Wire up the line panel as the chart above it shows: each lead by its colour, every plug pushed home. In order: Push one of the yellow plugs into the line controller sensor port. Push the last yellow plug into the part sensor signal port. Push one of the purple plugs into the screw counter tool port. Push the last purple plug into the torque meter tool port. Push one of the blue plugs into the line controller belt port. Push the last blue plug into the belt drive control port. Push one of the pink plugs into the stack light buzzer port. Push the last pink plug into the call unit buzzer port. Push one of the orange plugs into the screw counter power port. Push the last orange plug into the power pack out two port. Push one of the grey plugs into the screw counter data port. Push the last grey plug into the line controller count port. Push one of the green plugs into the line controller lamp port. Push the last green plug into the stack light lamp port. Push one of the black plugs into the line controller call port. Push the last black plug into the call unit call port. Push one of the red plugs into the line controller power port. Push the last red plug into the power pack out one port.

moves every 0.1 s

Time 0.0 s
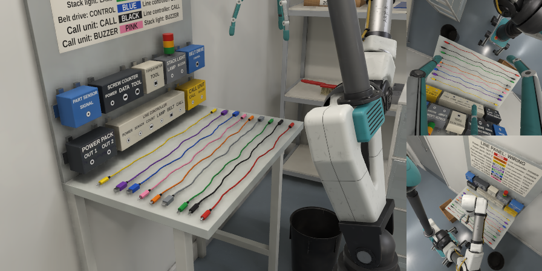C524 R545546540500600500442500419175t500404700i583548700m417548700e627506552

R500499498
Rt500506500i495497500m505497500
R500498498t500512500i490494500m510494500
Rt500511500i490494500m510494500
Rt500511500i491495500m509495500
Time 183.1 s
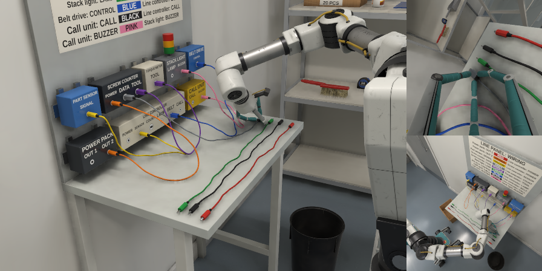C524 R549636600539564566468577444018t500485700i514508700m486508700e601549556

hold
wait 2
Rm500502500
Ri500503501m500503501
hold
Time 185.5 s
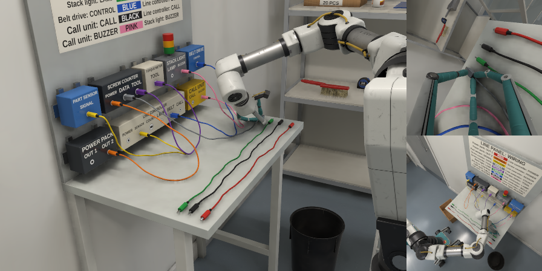C524 R549638601539564566468577444014t500476700i508501697m493501697e601550556

R499475496500498501500
R497468492499496501500
R494460487498492501500
R491454481497489501500
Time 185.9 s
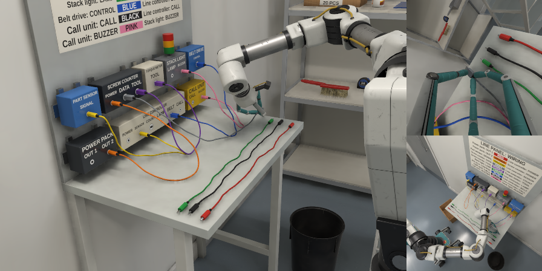C524 R548628599535565567470576442014t500476700i508501697m493501697e604545557

R487452473497484501500
R484454467498481501500
R481460462499478500500
R480467460500477500500
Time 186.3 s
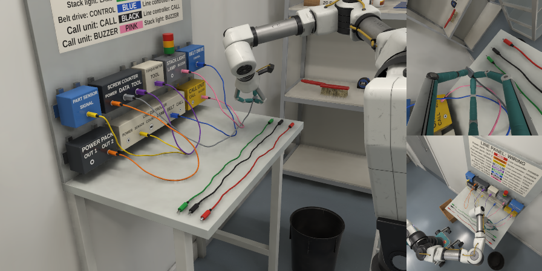C524 R542614589520568571482574435014t500476700i508501697m493501697e611539556

R479475459500476500500e511485496
R478482458500476500500
R477486458500476500500
R475490457499476499500
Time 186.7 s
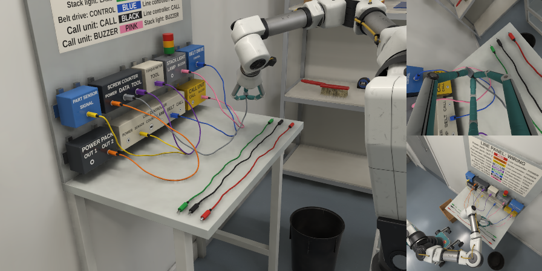C524 R534607576499567574500574433014t500476700i508501697m493501697e613534555

R475493457499476499500
R474496457499476500500e501495499
R474497457499476500500e500496499
R474499457499476500500e498497499
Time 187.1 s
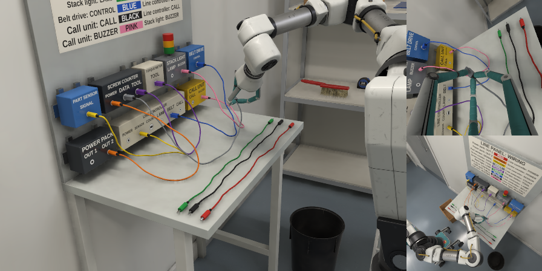C524 R524605561479568570520573435014t500476700i508501697m493501697e612532555

R474501458499476500500e499500500
R474504460499476500500e498501500
R475507461500475500500e500503501
R475512464501475501500e501507502
